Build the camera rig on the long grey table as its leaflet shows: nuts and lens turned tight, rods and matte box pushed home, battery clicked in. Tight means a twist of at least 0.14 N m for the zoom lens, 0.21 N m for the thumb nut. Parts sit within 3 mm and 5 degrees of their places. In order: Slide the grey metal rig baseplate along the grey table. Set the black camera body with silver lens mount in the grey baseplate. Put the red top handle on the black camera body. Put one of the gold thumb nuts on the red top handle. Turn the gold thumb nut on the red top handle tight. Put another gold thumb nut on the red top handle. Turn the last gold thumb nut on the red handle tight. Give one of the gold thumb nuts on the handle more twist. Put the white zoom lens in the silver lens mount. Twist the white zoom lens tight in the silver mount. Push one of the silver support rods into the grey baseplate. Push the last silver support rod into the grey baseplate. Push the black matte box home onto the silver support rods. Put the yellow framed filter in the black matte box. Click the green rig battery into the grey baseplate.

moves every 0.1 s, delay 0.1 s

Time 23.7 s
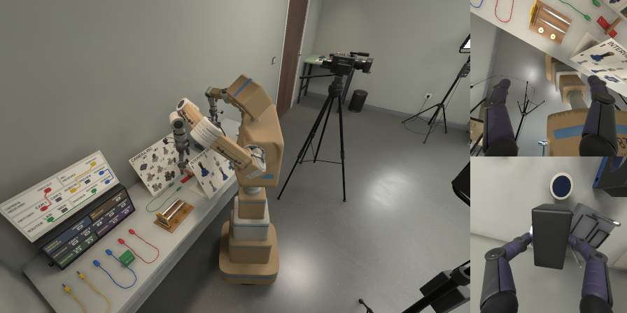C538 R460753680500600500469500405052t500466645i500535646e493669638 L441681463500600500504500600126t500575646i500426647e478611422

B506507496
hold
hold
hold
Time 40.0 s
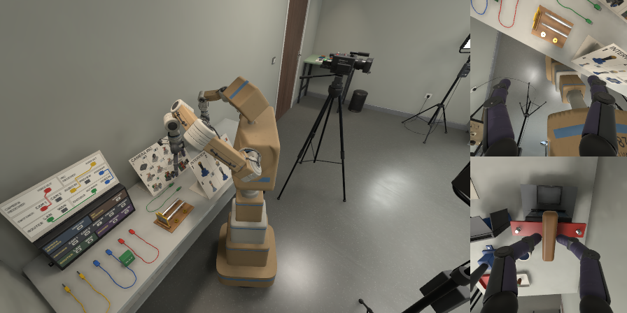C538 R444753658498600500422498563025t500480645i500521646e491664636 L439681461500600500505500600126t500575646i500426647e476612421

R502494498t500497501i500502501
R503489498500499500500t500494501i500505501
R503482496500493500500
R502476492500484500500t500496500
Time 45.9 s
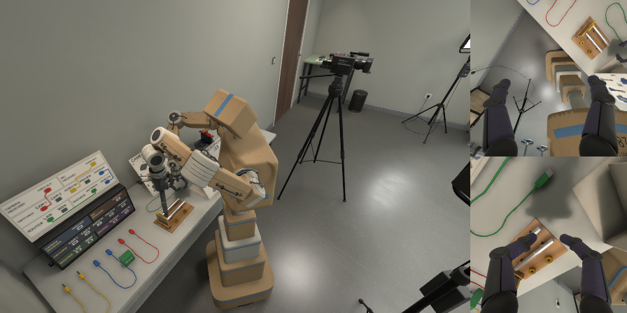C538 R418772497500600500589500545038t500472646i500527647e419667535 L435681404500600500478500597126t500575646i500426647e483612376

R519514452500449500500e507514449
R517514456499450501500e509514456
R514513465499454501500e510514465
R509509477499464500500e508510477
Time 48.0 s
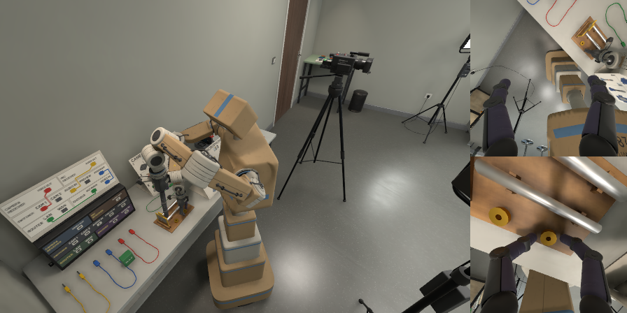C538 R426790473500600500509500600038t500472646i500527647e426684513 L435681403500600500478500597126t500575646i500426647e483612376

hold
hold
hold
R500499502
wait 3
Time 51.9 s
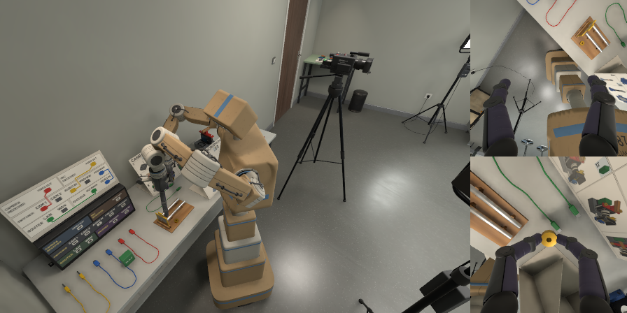C538 R401762517500600500478500597019t500483645i500518646e422659555 L435681404500600500478500597126t500575646i500426647e483612376

B500500499
B497495490
B491485473
B484476456
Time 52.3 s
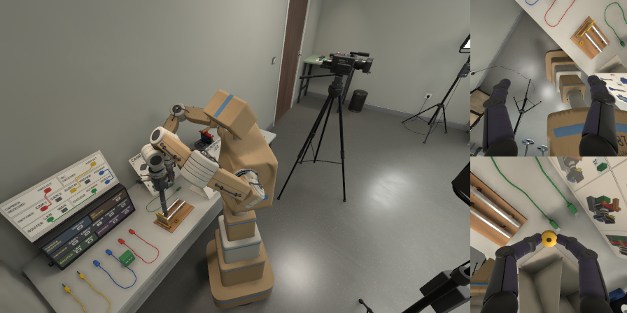C538 R403762522500600501481499598019t500483645i500518646e426659561 L434681407500600501481499598126t500575646i500426647e481612380

B479470444
B477466437
B478467439
B481472447
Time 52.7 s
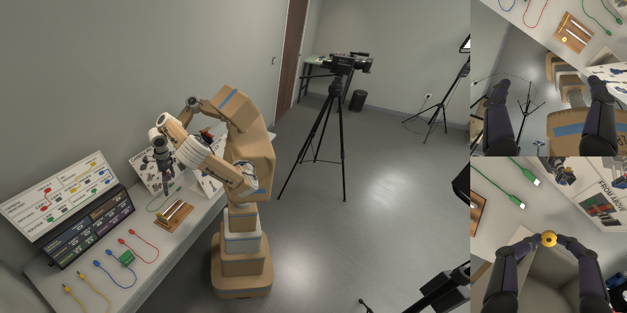C538 R420762556500600500497500600019t500483645i500518646e448659588 L432680439500600499497501600126t500575646i500426647e472612401

B486480463
B493490481
B496491485
B495483473
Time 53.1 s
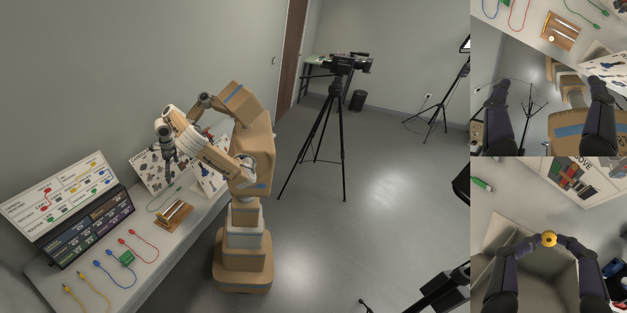C538 R429762568500600500505500600019t500483645i500518646e460659599 L431681450500600500505500600126t500575646i500426647e469612411

B492472456
B489465443
B487461437
B487462439
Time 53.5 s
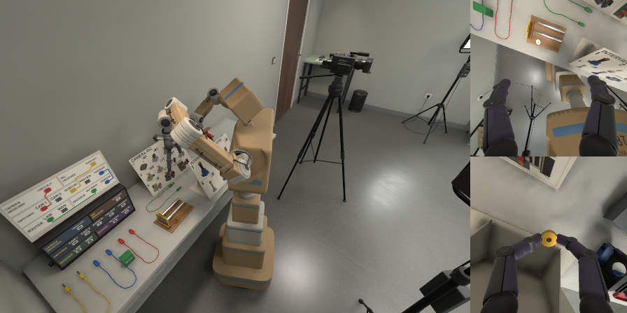C538 R447762596500600500520500598019t500483645i500518646e482659622 L431681479500600500520500598126t500575646i500426647e463612434

B490469450
B493478464
hold
hold
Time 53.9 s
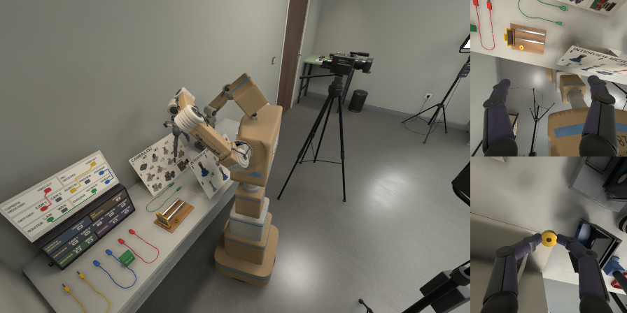C538 R462762612500600500530500595019t500483645i500518646e498659633 L434681497500600500530500595126t500575646i500426647e460612448

hold
hold
hold
R501495509e502502502 L503498501
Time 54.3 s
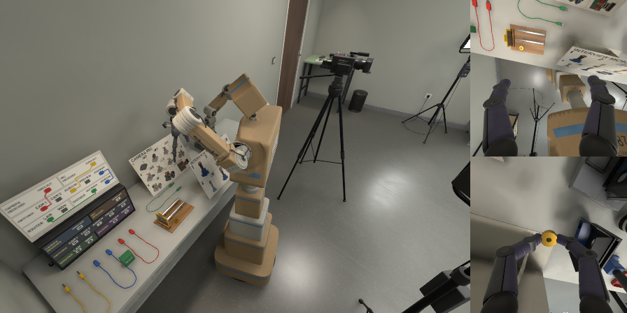C538 R461762612500600500530500595019t500483645i500518646e499659634 L434681497500600500530500595126t500575646i500426647e461612449

R499491517500501500500e506503506
R496486531e511500511
R494482544500502500500
R493481553e513497511
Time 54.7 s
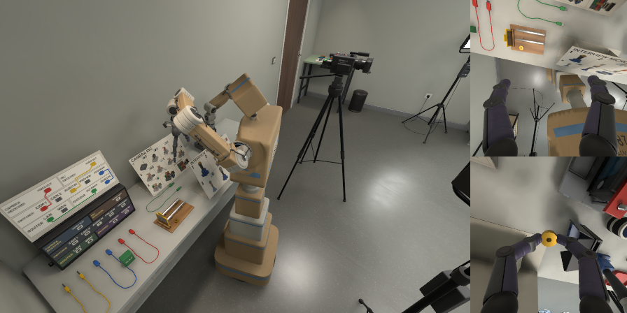C538 R459757624500600500532500595019t500483645i500518646e503658638 L433681496500600500530500595126t500575646i500426647e461612449

R493484554500502500500e508501507
R494490551
R494497543501502501500
R496502529 L501500498
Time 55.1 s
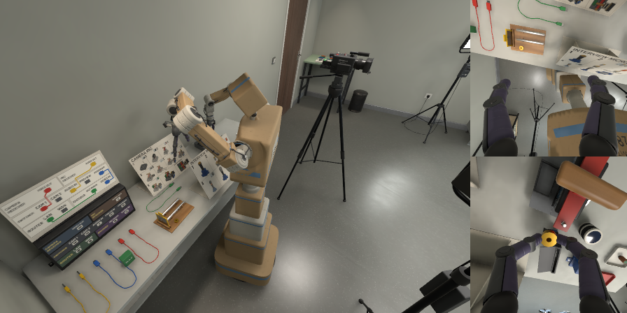C538 R456754645500600499534501594019t500483645i500518646e505659640 L434681497500600500530500595126t500575646i500426647e461612449

R498504514
R500502504
hold
hold
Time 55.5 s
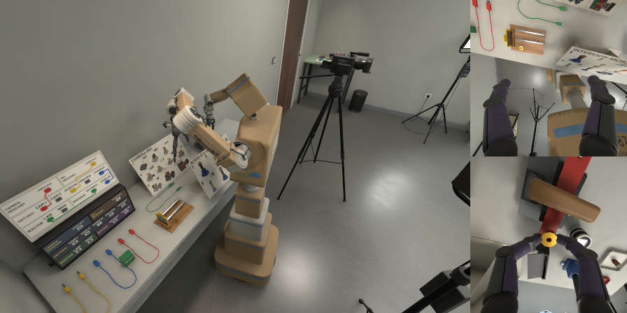C538 R455755649499600500534501594019t500483645i500518646e505661640 L433681497500600500530500595126t500575646i500426647e461612449

hold
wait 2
R502498498
hold
hold
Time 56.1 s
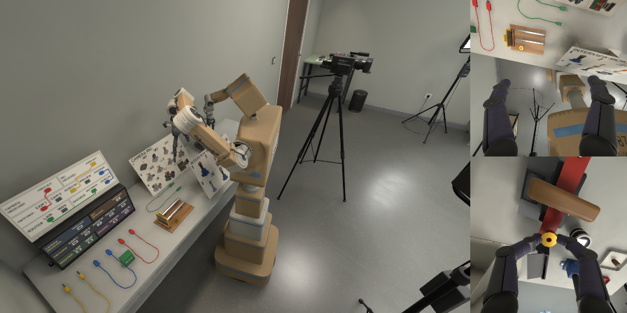C538 R456755649499600500534500594019t500483645i500518646e505661640 L433681497500600500530500595126t500575646i500426647e461612449

hold
R501499498500492499500
R501499497500483499500
R501500496500478500500
R501501497500479500500
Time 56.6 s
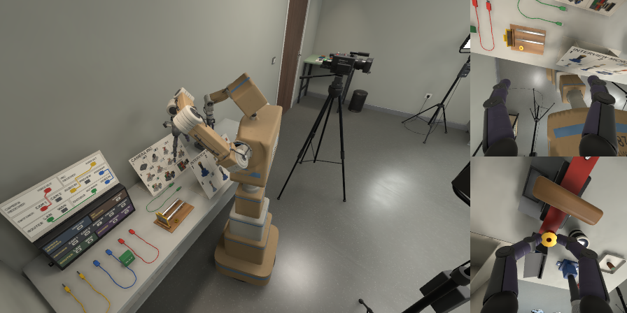C538 R456756649500600500520500598019t500483645i500518646e504660639 L433681497500600500530500595126t500575646i500426647e461612449

R501503497500486500500
R501505498
R501505498
R501504498
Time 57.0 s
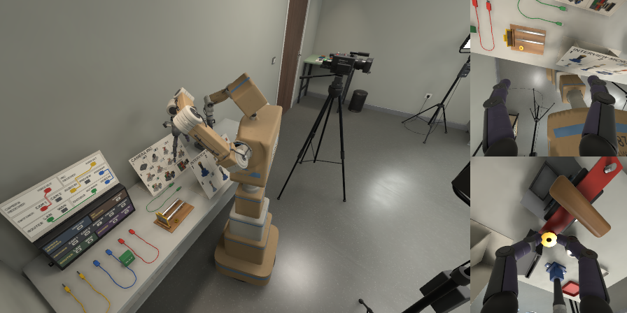C538 R456758648501600500503500600019t500483645i500518646e503661638 L433681497500600500530500595126t500575646i500426647e461612449

hold
R501499498
hold
hold
R501498498500524500500
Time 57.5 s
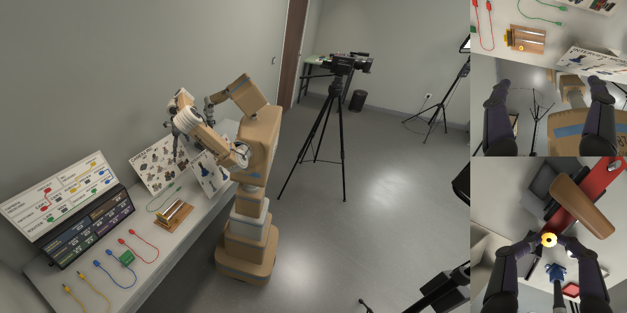C538 R456759648500600500503500600019t500483645i500518646e503661638 L434681497500600500530500595126t500575646i500426647e460612449

R501496498500548500500
R500496499500562500500
R501497499500563500500
R501497499501563500500
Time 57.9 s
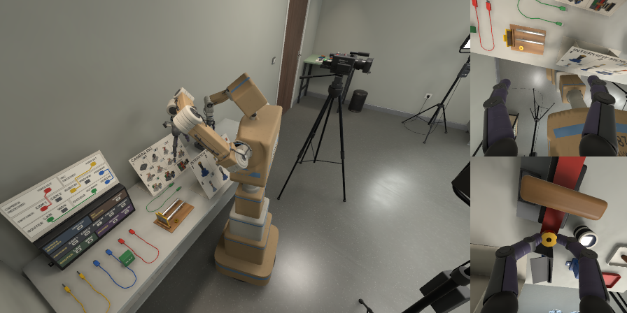C538 R456759648501600499562500578019t500483645i500518646e504665639 L433681497500600500530500595126t500575646i500426647e461612449

R501497499501563500500
R501497499501562500500
R501497499500563500500
R502497499500562500500e498504498
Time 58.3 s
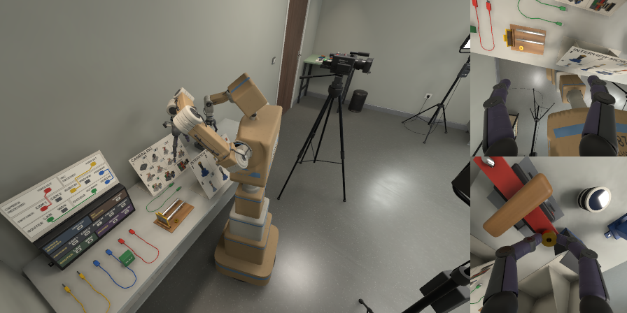C538 R456759649501600500600499501019t500483645i500518646e505669640 L433681497500600500530500595126t500575646i500426647e461612449

R502497498500563500500e499498497
R502497498501562500500
R502497498501562500500e497501498
R502497498500563500500e498499497
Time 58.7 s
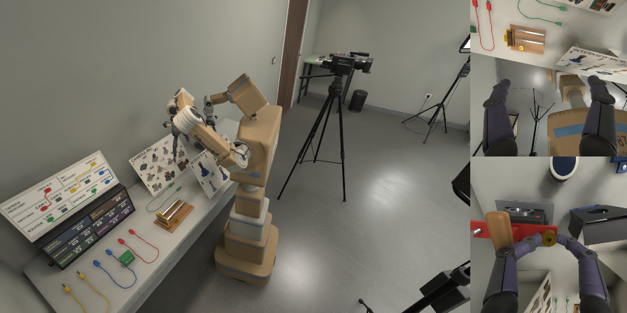C538 R456759649500600500564500423019t500483645i500518646e505669640 L433681497500600500530500595126t500575646i500426647e461612449

R502497498500562500500e495498498
R502497498500562500500
R501497498500562500500e496500497
R501497498500562500500e495498497
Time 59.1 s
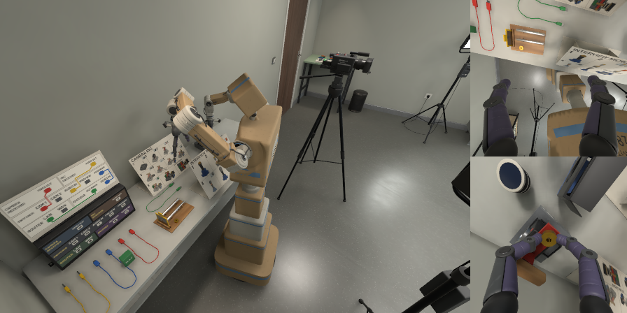C538 R456759649500600500482500402019t500483645i500518646e505669640 L433681497500600500530500595126t500575646i500426647e461612449

R501497498501562500500
R501497498501562500500e496501497
R501497498500562500500
R501497498500561500500e496500497
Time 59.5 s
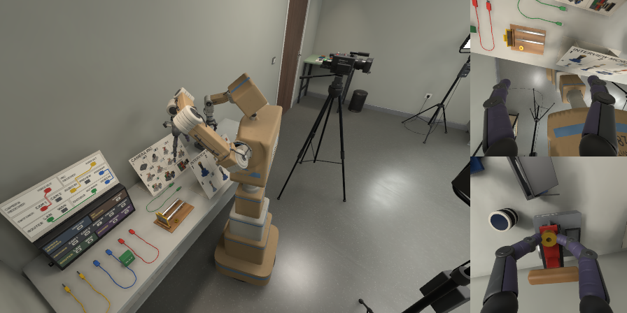C538 R456759649500600500412500452019t500482645i500518646e505669640 L434681497500600500530500595126t500575646i500426647e460612449

R501497498500562500500e498499496
R501497498500562500500e495498498
R501497498500562500500
R501497498500562500500e498501497
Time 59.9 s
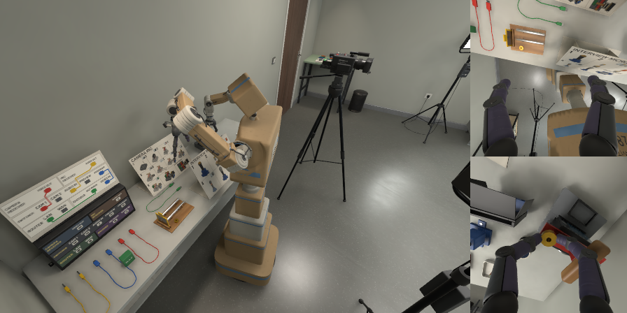C538 R456759649500600500407501537019t500482645i500518646e505669640 L433681497500600500530500595126t500575646i500426647e461612449

R501497498500557500500t500525488i500463480
R501497498501538500500t500509497i500486495
R501497498501517500500t500499500i500501500
Rt500497500i500503500
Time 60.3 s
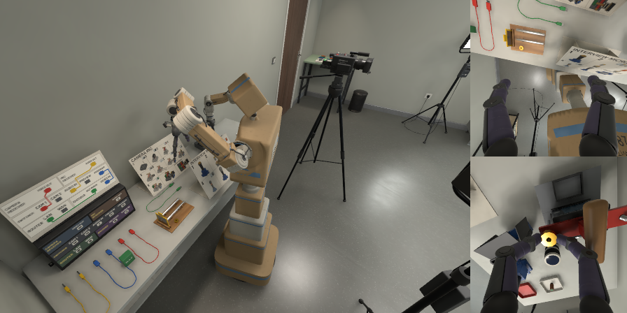C538 R456759648500600500450500586020t500481645i500518646e505670640 L433681497500600500530500595126t500575646i500426647e461612449

R501498498500500500500t500497500i500503500
hold
hold
Ri500502500
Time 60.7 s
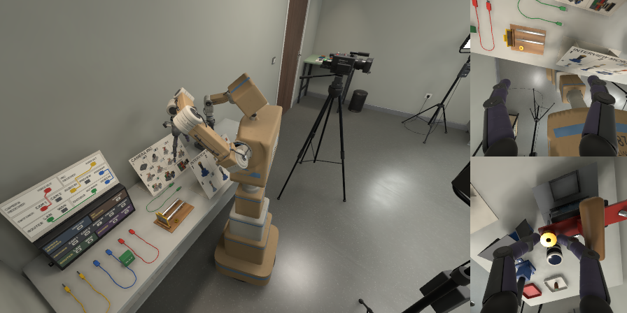C538 R455759648500600500450500587027t500478646i500522647e505670640 L433681497500600500530500595126t500575646i500426647e461612449

Rt500499500
R503498499
Rt500498500i500501500
hold
hold
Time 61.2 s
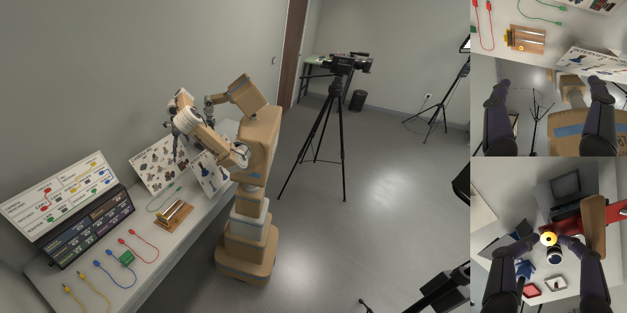C538 R456759649500600500450500587031t500476646i500523647e505670640 L433681497500600500530500595126t500575646i500426647e461612449

hold
R502496498500475500500
R502495498500450500500
R501494499500438500500e495489497
R501495499500438500500e495488495
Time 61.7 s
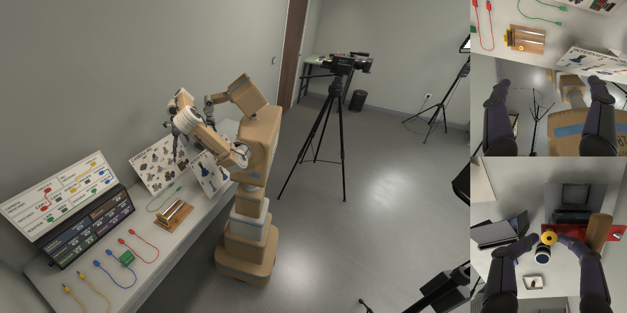C538 R456758649500600500412500547031t500476646i500523647e505667640 L434681497500600500530500595126t500575646i500426647e461612449

R501496498500438500500e495488496
R502498498500437500500
R502498499500436500500
R501498499500436500500e496499497
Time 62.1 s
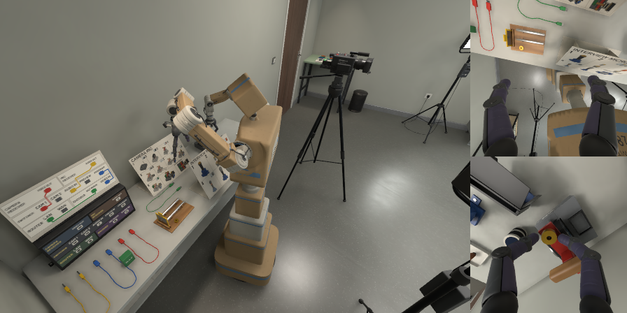C538 R456757649500600500408500461031t500476646i500523647e505662640 L433681497500600500530500595126t500575646i500426647e461612449

R501498498500437500500e497503498
R502499498500437500500
R501498498500436500500e496501496
R501497498500436500500e497503498
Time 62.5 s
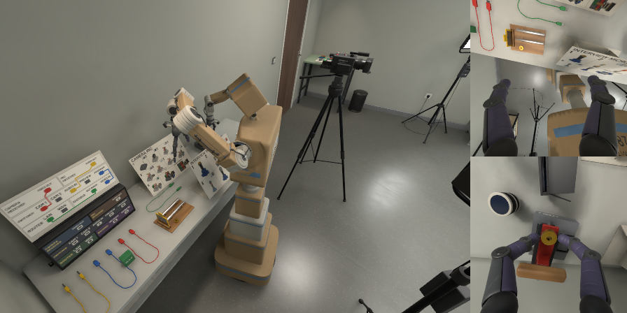C538 R456757649500600500473500404031t500476646i500523647e505662640 L433681497500600500530500595126t500575646i500426647e461612449

R502498498500438500500
R501498499500438500500e496502497
R501498499500437500500
R502499499500436500500e497504498
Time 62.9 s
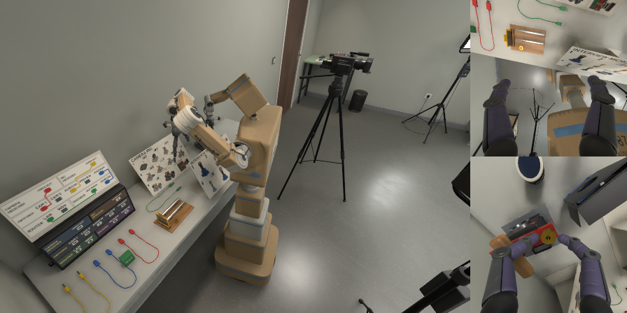C538 R456757649500600499558499418031t500476646i500523647e504662640 L433681497500600500530500595126t500575646i500426647e461612449

R501498498500436500500
R502499498500436500500e497502499
R501498498500437501500e498502498
R502499499500438500500e497504498
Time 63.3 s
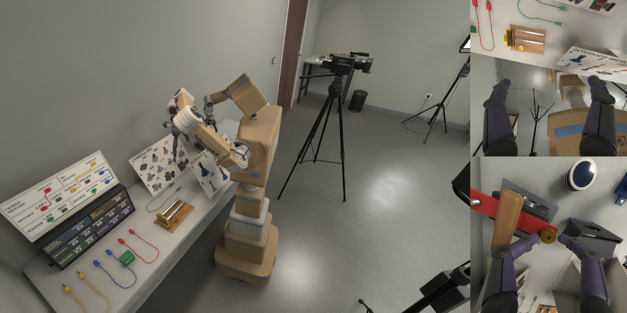C538 R456757648500600500600500495031t500476646i500523647e505663640 L433681497500600500530500595126t500575646i500426647e461612449

R501499499500438500500
R501500498500438500500e496503497
R501501499500436501500
R502502499500441501500t500505500i500495500e498501498
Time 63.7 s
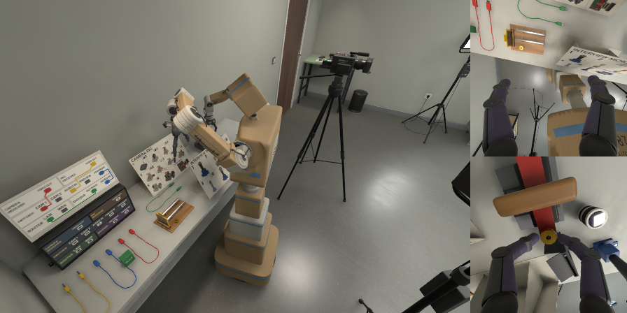C538 R456758648501600500566500575031t500476646i500523647e504663639 L433681497500600500530500595126t500575646i500426647e461612449

R501500499500462500500t500509500
Rt500504500i500495500
Rt500499500i500499500
R502499499t500511495i500481492
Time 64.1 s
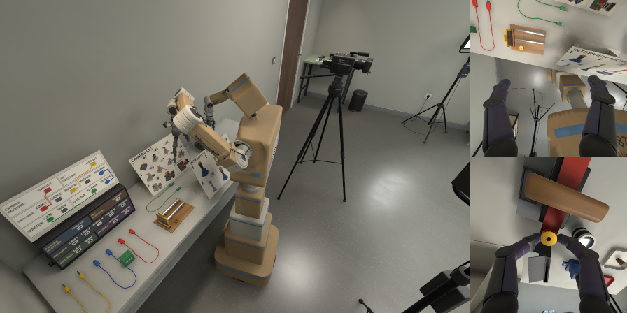C538 R456759648501600500538500593025t500479646i500521647e504663639 L433681497500600500530500595126t500575646i500426647e461612449

Rt500525489i500464481
R501499498500504500500t500529485i500460476
R501498498500525500500t500523490i500468484
R501498498500548500500t500516494i500476490
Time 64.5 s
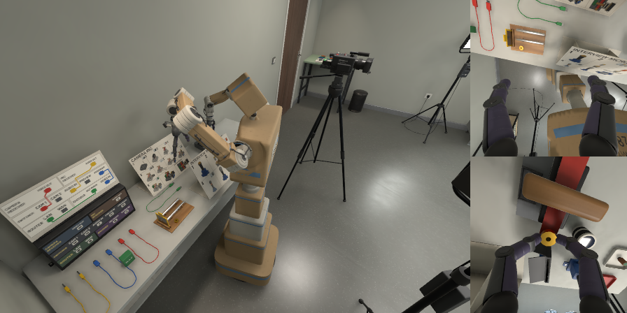C538 R456759648501600500550500587020t500482645i500518646e504663639 L433681497500600500530500595126t500575646i500426647e461612449

R502498499501559500500
R502498499501563500500t500519492i500471487
R502498499501564500500t500523489i500467483
R501498499500562500500t500527487i500464479
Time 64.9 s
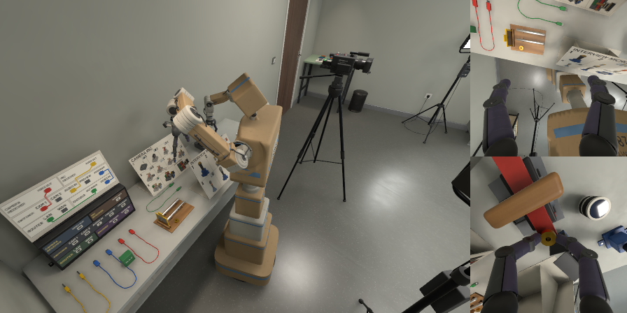C538 R456759648500600500598500518020t500481645i500518646e505667640 L433681497500600500530500595126t500575646i500426647e461612449

R501498499500563500500t500530484i500460475e497505497
R502498499500564500500t500532482i500456471e497500498
R502498499501563500500
R502498499501562500500e498501497
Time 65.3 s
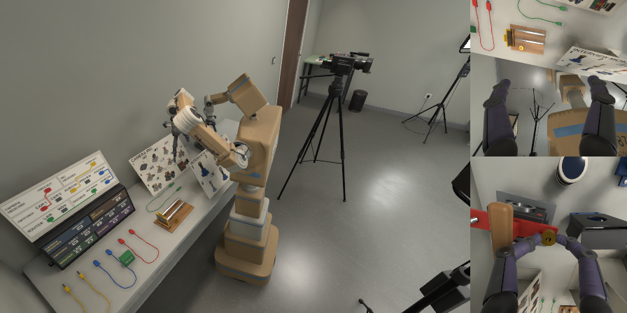C538 R456759648500600500576500435019t500482645i500518646e505669640 L433681497500600500530500595126t500575646i500426647e461612449

R502498499500563500500e497500497
R502498499500563500500e496500497
R503498499500563500500e497501498
R503498498500564500500e497500498
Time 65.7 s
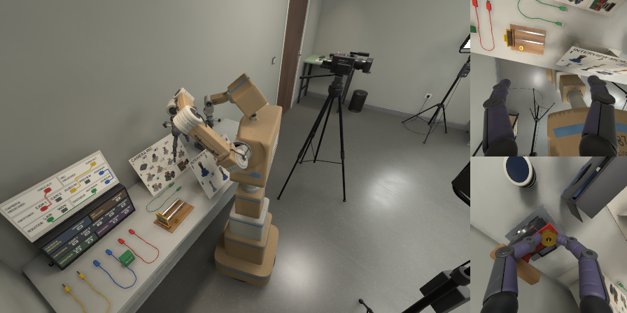C538 R456759649500600500497500400019t500482645i500518646e505669641 L433681497500600500530500595126t500575646i500426647e461612449

R502498498500564500500e496498497
R502498498500564499500
R503498498500562499500e495502496
R502498498500562500500
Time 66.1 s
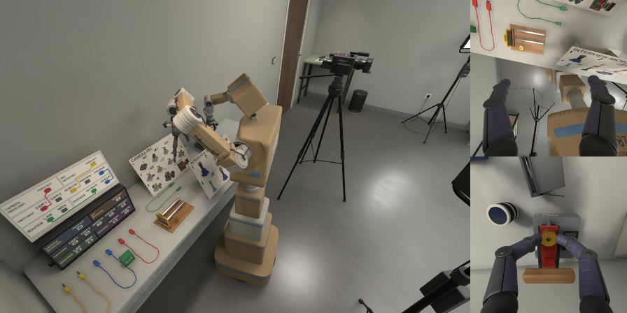C538 R456759649500600500420500440019t500482645i500518646e505669640 L433681497500600500530500595126t500575646i500426647e461612449

R502498498501563500500e497500497
R502498498500563500500
R502498498500564500500e496498497
R502498498500563500500
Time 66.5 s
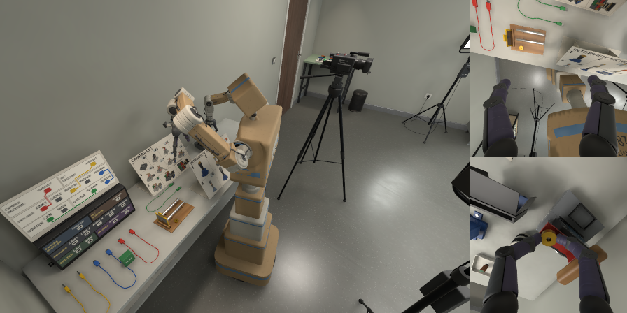C538 R456759649500600500403500526019t500482645i500518646e505669641 L433681497500600500530500595126t500575646i500426647e461612449

R502498498500562499500e496501495
R502498498500559500500t500524488i500465480
R502498498501538500500t500508497i500487495
R502498498500516500500t500499500i500501500
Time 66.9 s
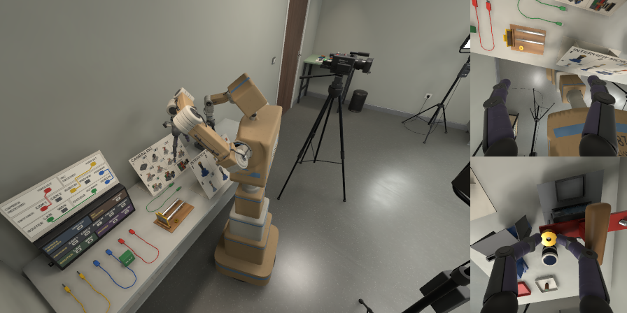C538 R456759649500600500447500585020t500482645i500518646e506670641 L433681497500600500530500595126t500575646i500426647e461612449

Rt500497500i500503500
Rt500497500
hold
hold
Rt500501500
